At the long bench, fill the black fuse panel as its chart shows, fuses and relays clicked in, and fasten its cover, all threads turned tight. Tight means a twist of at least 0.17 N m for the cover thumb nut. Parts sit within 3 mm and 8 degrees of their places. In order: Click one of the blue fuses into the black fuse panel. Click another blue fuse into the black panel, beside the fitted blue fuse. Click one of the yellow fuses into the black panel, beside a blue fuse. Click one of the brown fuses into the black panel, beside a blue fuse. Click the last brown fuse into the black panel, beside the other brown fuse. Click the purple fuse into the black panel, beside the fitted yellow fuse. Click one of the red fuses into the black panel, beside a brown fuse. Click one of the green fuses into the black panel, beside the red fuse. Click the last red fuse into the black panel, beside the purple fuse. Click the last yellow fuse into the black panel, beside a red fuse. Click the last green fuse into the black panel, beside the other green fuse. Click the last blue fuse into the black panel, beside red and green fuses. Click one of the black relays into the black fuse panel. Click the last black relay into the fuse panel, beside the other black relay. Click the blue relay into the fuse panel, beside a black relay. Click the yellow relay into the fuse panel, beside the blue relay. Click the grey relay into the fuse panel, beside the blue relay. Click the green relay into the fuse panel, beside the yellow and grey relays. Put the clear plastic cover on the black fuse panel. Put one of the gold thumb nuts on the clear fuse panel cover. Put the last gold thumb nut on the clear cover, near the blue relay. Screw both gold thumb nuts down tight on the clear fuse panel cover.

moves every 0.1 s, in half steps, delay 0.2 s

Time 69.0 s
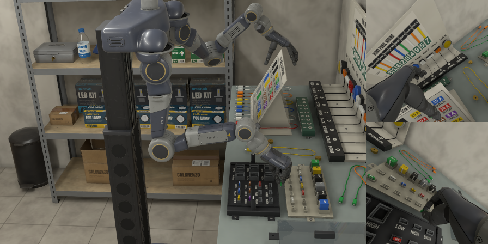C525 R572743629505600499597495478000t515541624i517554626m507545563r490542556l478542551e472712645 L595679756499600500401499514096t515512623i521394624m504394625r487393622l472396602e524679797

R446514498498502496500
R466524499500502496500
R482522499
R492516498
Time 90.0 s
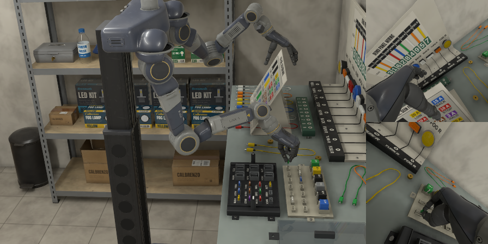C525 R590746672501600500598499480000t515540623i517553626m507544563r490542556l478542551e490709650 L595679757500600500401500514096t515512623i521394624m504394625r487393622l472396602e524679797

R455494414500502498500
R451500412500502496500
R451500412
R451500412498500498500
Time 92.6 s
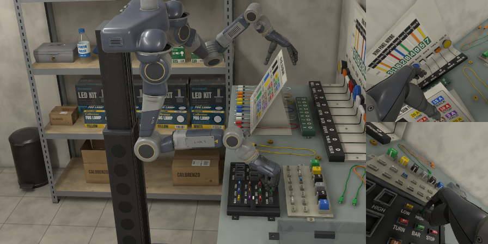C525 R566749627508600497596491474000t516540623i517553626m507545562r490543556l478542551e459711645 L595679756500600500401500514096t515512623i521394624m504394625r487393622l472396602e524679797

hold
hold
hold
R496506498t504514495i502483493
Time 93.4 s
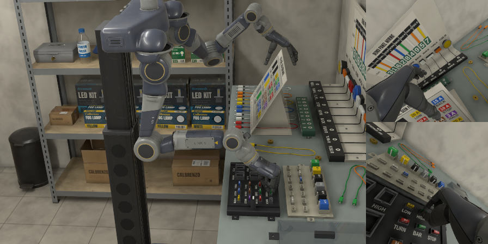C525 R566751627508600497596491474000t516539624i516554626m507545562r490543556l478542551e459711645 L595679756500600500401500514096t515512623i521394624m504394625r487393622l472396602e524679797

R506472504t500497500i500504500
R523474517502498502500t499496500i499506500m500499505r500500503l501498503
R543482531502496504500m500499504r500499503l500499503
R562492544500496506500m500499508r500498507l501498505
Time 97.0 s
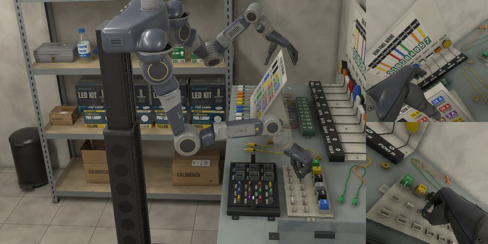C525 R597751650500600500598500481000t515540624i516554625m506544565r491541557l479540552e493709648 L595679756499600500401500514096t515512623i521394624m504394625r487393622l472396602e524679797

R454472454500502496500r500502499l500501499
R440486440
R434496434500502498500
R434500434500502498500
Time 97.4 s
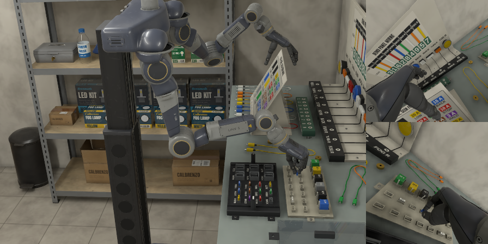C525 R590743643503600500598497479000t515540624i516554625m506545563r490542556l478541551e488710647 L595679757499600500401499514096t515512623i521394624m504394625r487393622l472396602e524679797

R434500434500502498500
R436500434498502498500
R438500438498500496500
R442502442500500496500
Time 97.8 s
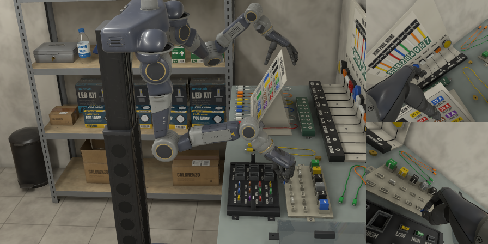C525 R576743628505600499597495478000t515540624i516554625m506545563r490543556l478542551e475712645 L595679756499600500401500514096t515512623i521394624m504394625r487393622l472396602e524679797

R452508454500502498500
R469518469500502498500
R483524483
R492520492
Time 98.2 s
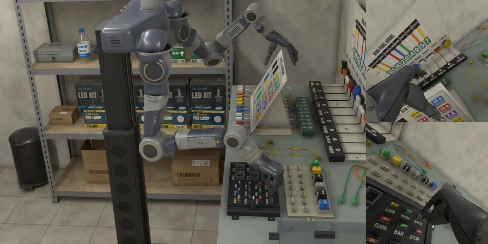C525 R566744618507600499597493477000t515540624i516554625m506545563r490543556l478542551e464712646 L595679756500600500401500514096t515512623i521394624m504394625r487393622l472396602e524679797

R498510498
hold
hold
hold
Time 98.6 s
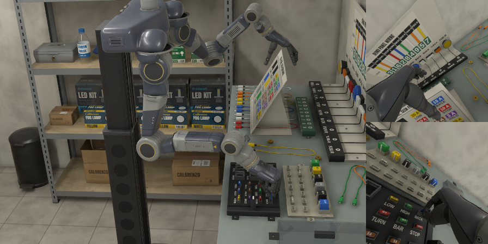C525 R564748616508600498597492477000t515540624i516554625m506545563r490543556l478542551e462711646 L595679756499600500401500514096t515512623i521394624m504394625r487393622l472396602e524679797

R496500500
R496502498
R498504498500498500500
R498508498
R496510498
R494514498
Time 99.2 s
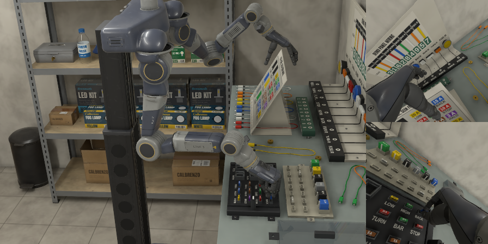C525 R564748616508600498597492477000t515540624i516554625m506545563r490543556l478542551e462711646 L595679756500600500401500514096t515512623i521394624m504394625r487393622l472396602e524679797

R494518498
R494520500
hold
hold
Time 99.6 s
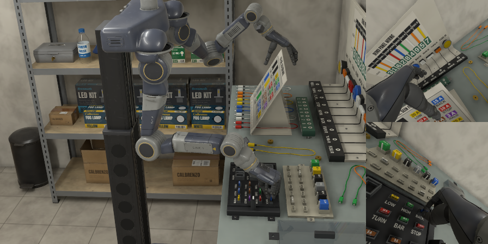C525 R564750616508600498597491478000t515541624i516554625m506545563r490543556l478542551e462711646 L595679757500600500401500514096t515512623i521394624m504394625r487393622l472396602e524679797

R494514498
hold
hold
R494502498
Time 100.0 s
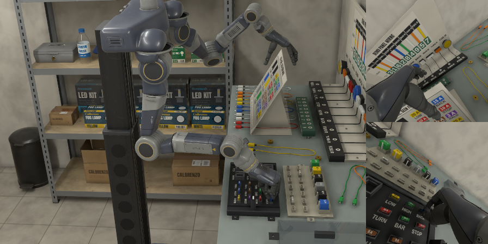C525 R564751616508600498597492478000t514541624i516554625m506545563r490543556l478542551e461711646 L595679757500600500401500514096t515512623i521394624m504394625r487393622l472396602e524679797

R496496498
R498490498t504521491
R498484500
R498480500
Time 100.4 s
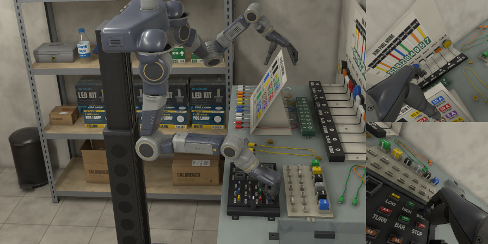C525 R564751616508600498597492478000t515541624i516554625m506545563r490543556l478542551e462711646 L595679756499600500401500514096t515512623i521394624m504394625r487393622l472396602e524679797

R498480500
hold
hold
hold
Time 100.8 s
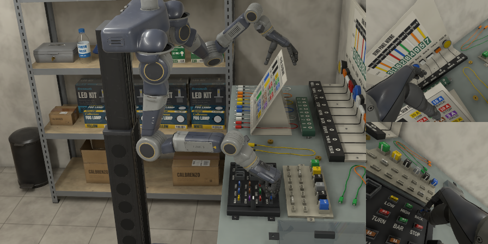C525 R564748616508600498597492478000t515540624i516554625m506545563r490543556l478542551e462711646 L595679756500600500401500514096t515512623i521394624m504394625r487393622l472396602e524679797

hold
hold
hold
R498500500500502500500
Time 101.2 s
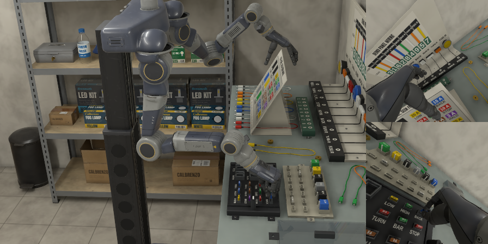C525 R564748616507600498597492478000t515540624i516554625m506545563r490543556l478542551e462711646 L595679756499600500401499514096t515512623i521394624m504394625r487393622l472396602e524679797

R498504500
R498506502500502500500
R498508500
R496510500
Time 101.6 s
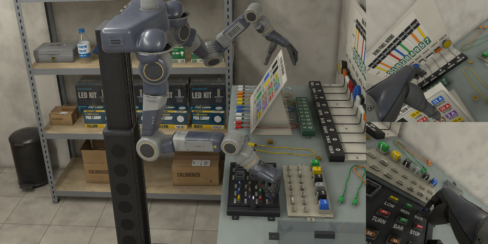C525 R564748616507600498597492477000t515540624i516554625m506545563r490543556l478542551e462711646 L595679756500600500401500514096t515512623i521394624m504394625r487393622l472396602e524679797

R494514498
R494518498
R494520498
R494518500
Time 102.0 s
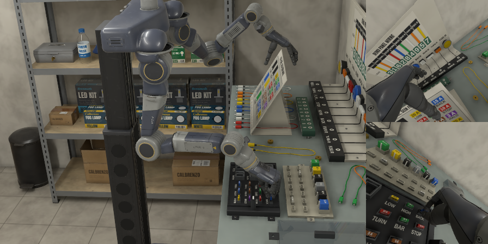C525 R564749616508600498597492476000t515541624i516554625m506545563r490543556l478542551e461711646 L595679756500600500401500514096t515512623i521394624m504394625r487393622l472396602e524679797

hold
hold
R496508500
R496500500
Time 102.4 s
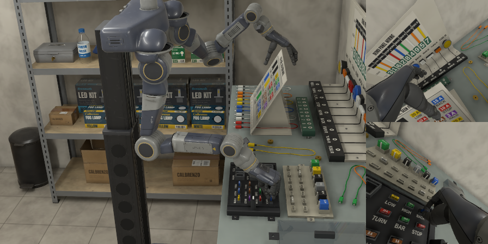C525 R564750616508600498597491476000t515541624i516554625m506545563r490543556l478542551e461711646 L595679757500600500401500514096t515512623i521394624m504394625r487393622l472396602e524679797

R498494500
R498490500
R498486500
R498488500
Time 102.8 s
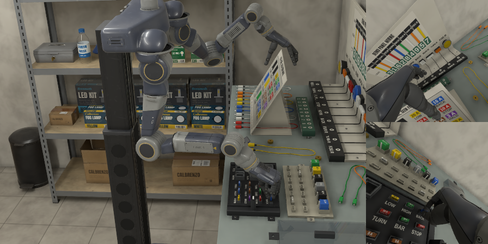C525 R564749616507600498597493476000t515541624i516554625m506545563r490543556l478542551e462711646 L595679756499600500401499514096t515512623i521394624m504394625r487393622l472396602e524679797

R498494498
hold
hold
R498498500
